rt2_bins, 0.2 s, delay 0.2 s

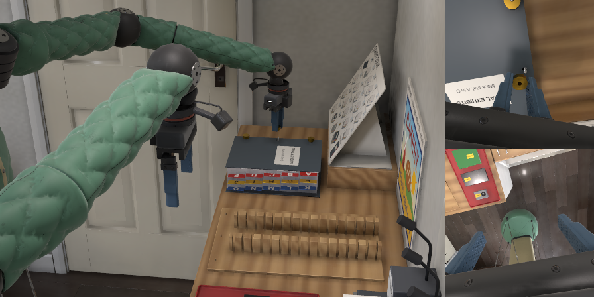R 626 -145 487, 0 0 -100, 0 -100 0, 110. L 724 854 133, 0 -1 -100, 41 91 -1, 20. Base. Camera 869 -1155 1081, -14 88 -46, 99 15 -2

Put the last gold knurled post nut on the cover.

0 128 128 128 128 128 128 0 128 128 128 128 128 128 254 128 128 128
